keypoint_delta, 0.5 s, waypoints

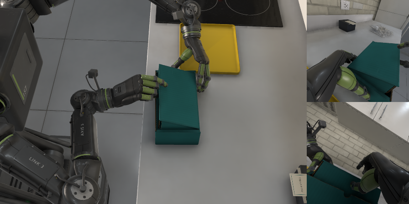R 20 895 691, 88 44 16, 45 -89 -1, 25, tips 14 19 125, 15 74 125, 6 43 74, -10 40 66, -21 39 60. L 105 962 784, -46 67 -58, -76 4 64, 96, tips 15 12 123, 20 -106 124, 4 -106 125, -13 -107 122, -28 -104 102. Base. Camera 1023, 0 81 59, 100 0 0

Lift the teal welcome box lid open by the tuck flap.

R511473500503494499498502499t501501500i500500500m500500500l500500500 L500500499499500501498500501t500499500i502501500m500501500r500501500l500500500 B500500500
